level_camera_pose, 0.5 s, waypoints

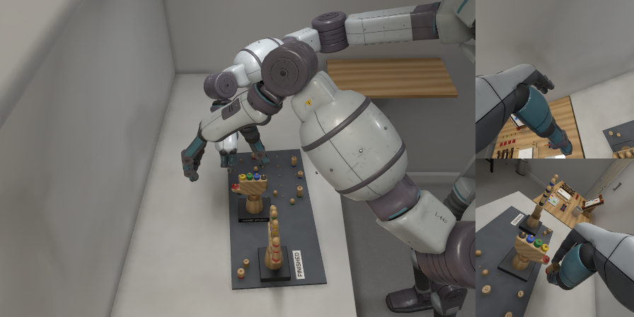R -77 1022 1030, -1 100 -1, -2 -1 -100, 7, tips 21 39 153, 24 77 155, 9 55 79. L -53 645 655, 0 100 0, 99 0 13, 119, tips 22 14 152, 30 -130 154, 6 -130 154. Base. Camera 1215, -4 69 72, 100 5 0
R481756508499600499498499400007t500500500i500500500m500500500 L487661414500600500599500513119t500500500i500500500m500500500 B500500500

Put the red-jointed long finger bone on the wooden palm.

R484757497499600499498499400000t501513497i502486496m500500499
